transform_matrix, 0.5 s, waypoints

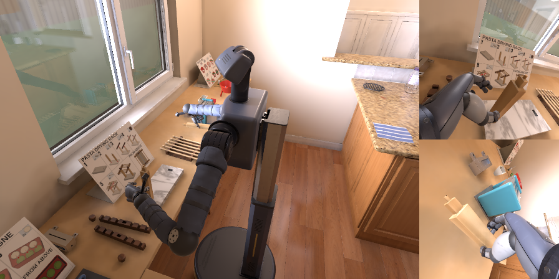R 472 -613 71, -37 -7 -93, 18 -98 0, 35, tips 15 22 124, 24 71 125, 6 71 125, -10 41 57, -21 40 52. L 463 200 176, 11 -81 -57, -99 -12 -2, 53, tips 14 -12 124, 24 -81 126, 6 -81 126, -10 -40 66, -21 -39 60. Base. Camera -146 929 1059, 27 -78 -56, -94 -33 0
right matrix: 0.913 0.177 -0.367 0.472 0.162 -0.984 -0.071 -0.613 -0.373 0.005 -0.928 0.071; gripper: 0.035; thumb: 0.015 0.022 0.124; index: 0.024 0.071 0.125; middle: 0.006 0.071 0.125; ring: -0.010 0.041 0.057; little: -0.021 0.040 0.052
left matrix: 0.053 -0.992 0.114 0.463 -0.567 -0.124 -0.814 0.200 0.822 -0.022 -0.569 0.176; gripper: 0.053; thumb: 0.014 -0.012 0.124; index: 0.024 -0.081 0.126; middle: 0.006 -0.081 0.126; ring: -0.010 -0.040 0.066; little: -0.021 -0.039 0.060
base: 0.000 0.000 0.000

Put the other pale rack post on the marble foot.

right matrix: 0.911 0.251 -0.328 0.475 0.256 -0.966 -0.031 -0.575 -0.325 -0.055 -0.944 0.120; gripper: 0.021; thumb: 0.017 0.041 0.120; index: 0.023 0.062 0.123; middle: 0.006 0.062 0.123; ring: -0.010 0.042 0.056
left matrix: 0.053 -0.992 0.114 0.463 -0.567 -0.124 -0.815 0.200 0.822 -0.022 -0.569 0.176; thumb: 0.015 -0.012 0.124; middle: 0.006 -0.080 0.126
